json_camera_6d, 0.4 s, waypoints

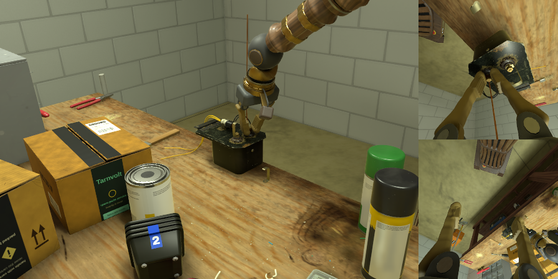R 373 -375 968, 6 91 42, -37 41 -83, 100. L 100 -30 923, -7 71 70, -93 21 -31, 10. Camera 468, -6 -91 -42
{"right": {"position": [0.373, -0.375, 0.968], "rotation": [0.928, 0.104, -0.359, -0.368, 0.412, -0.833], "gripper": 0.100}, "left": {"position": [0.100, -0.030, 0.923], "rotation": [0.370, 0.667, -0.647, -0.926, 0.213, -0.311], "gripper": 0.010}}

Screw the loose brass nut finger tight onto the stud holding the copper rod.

{"right": {"position": [0.373, -0.374, 0.968], "rotation": [0.928, 0.104, -0.358, -0.368, 0.412, -0.833], "gripper": 0.100}, "left": {"position": [0.102, -0.029, 0.924], "rotation": [0.733, 0.539, -0.415, -0.646, 0.358, -0.674], "gripper": 0.025}}
